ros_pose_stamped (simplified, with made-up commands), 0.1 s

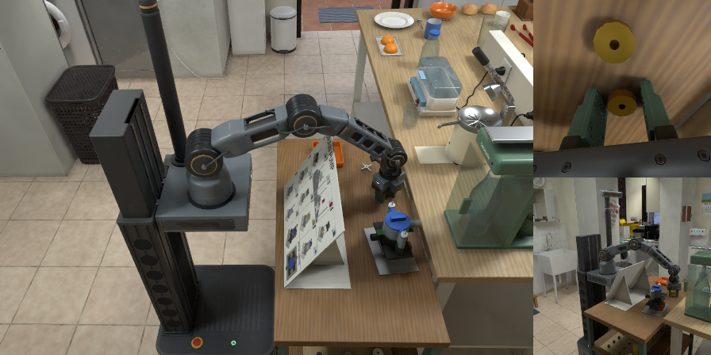R 646 62 895, 1 0 -100, 86 51 1, 38. Base. Camera 301 -969 1964, -4 72 -69, 100 2 -4
pose: {position: {x: 0.6464, y: 0.0615, z: 0.8951}, orientation: {x: 0.493, y: 0.870, z: 0.004, w: 0.006}}
gripper: {position: 0.0382}
base: {forward: 0.0000, left: 0.0000, turn_left: 0.000}

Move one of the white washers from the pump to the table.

pose: {position: {x: 0.6467, y: 0.0611, z: 0.9011}, orientation: {x: 0.495, y: 0.869, z: 0.004, w: 0.006}}
